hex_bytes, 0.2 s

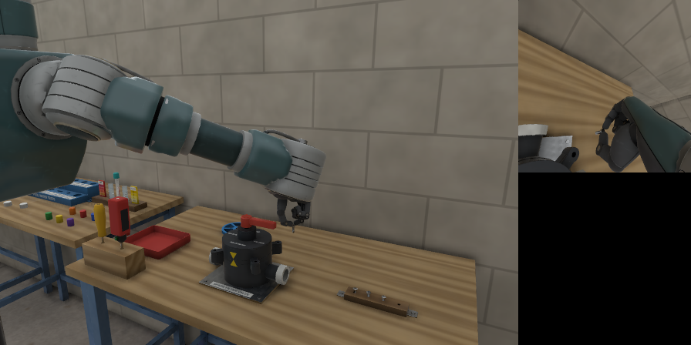R 97 401 955, 7 99 -14, 87 1 49, 0, tips 17 34 107, 19 55 108, 6 43 68, -10 41 61, -21 40 55. Base. Camera 538, 0 24 97, 100 1 0

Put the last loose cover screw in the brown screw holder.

6299538C68057FF7F0FEE800800800800800800800800800800800800800800800800800800
